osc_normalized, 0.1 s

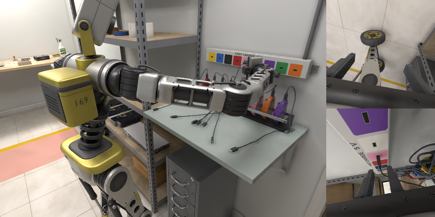R 644 -364 1179, 79 61 -3, 1 -6 -100, 29. L 145 335 523, -23 -31 -92, 96 -24 -16, 110. Base. Camera -333 -665 1408, 68 59 -43, 64 -77 -3

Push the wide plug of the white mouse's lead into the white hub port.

[-0.080, 0.024, -0.011, -0.161, -0.031, -0.035, 0.47, 0.000, 0.000, 0.000, 0.000, 0.000, 0.000, -1.00, 0.000, 0.000, 0.000]
